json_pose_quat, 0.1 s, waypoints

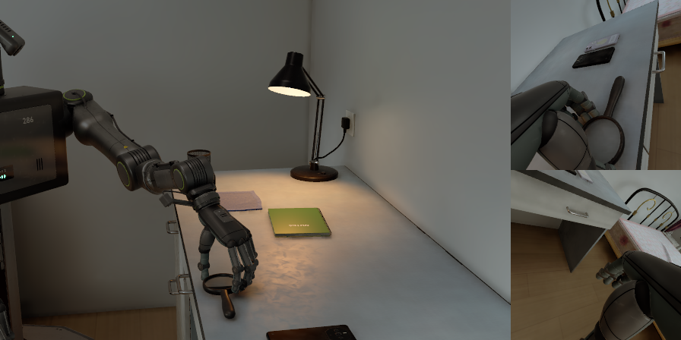R 688 -496 -11, 0 0 -100, 100 0 0, 114, tips 18 -13 147, 25 124 148, 5 125 149, -15 125 145, -33 123 122. L 901 -53 23, 1 -9 -100, -100 8 -2, 78, tips 18 -6 148, 25 -102 149, 5 -103 149, -15 -95 145, -33 -95 130. Camera 1740 -1143 655, -55 79 -27, 82 57 0
{"right": {"position": [0.688, -0.496, -0.011], "rotation": [0.001, -0.707, -0.707, 0.001], "gripper": 0.114, "thumb": [0.018, -0.013, 0.147], "index": [0.025, 0.124, 0.148], "middle": [0.005, 0.125, 0.149], "ring": [-0.015, 0.125, 0.145], "little": [-0.033, 0.123, 0.122]}, "left": {"position": [0.901, -0.053, 0.023], "rotation": [0.026, 0.679, -0.733, 0.037], "gripper": 0.078, "thumb": [0.018, -0.006, 0.148], "index": [0.025, -0.102, 0.149], "middle": [0.005, -0.103, 0.149], "ring": [-0.015, -0.095, 0.145], "little": [-0.033, -0.095, 0.130]}}

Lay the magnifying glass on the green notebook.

{"right": {"rotation": [0.000, -0.707, -0.707, 0.001]}, "left": {"position": [0.896, -0.030, 0.065], "rotation": [0.025, 0.683, -0.730, 0.032], "gripper": 0.062, "thumb": [0.019, -0.036, 0.145], "index": [0.025, -0.085, 0.148], "middle": [0.005, -0.095, 0.148], "little": [-0.033, -0.099, 0.130]}}
